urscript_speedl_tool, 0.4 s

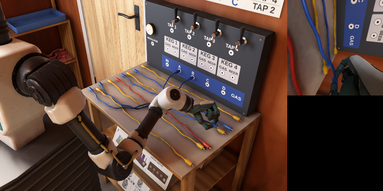R 249 704 761, 58 62 -53, 67 0 74, 2, tips 18 33 107, 19 57 108, 7 44 64, -10 40 58, -21 40 52. Base. Camera 754, -2 58 81, 100 4 0

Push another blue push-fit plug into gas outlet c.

speedl(in_tool([-0.024, 0.071, -0.054, -0.67, 0.03, -0.54]), a=5)
rq_move(255)
set_thumb([0.001, 0.003, -0.001])
set_index([0.000, 0.000, 0.000])
set_middle([0.000, 0.003, -0.003])
set_ring([0.001, 0.002, -0.003])
set_little([-0.001, 0.003, -0.002])
set_base([0.000, 0.000, 0.000])
